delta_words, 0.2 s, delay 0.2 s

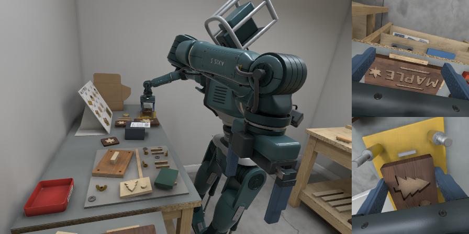R -190 444 1422, 1 100 0, -100 1 -6, 76. L 152 227 287, 0 100 0, 27 0 -96, 110. Base. Camera 498, 2 32 95, 100 -7 0

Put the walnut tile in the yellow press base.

R left 3 down 16 near 1 tipaway 0 close 10 L right 0 B500500500
